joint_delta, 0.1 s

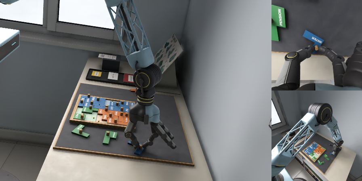R joints 6 53 -10 96 19 28 -33, 764 -159 44, 8 0 -100, 99 9 8, 9, tips 0 -18 176, 30 124 158, 0 15 178, -30 121 160. Torso joints 578. Base. Camera 622 -1199 706, 8 92 -39, 99 -2 15

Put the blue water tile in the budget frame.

R498492498502498506502491t500504498i500493506m500494497r500496503 B500500500
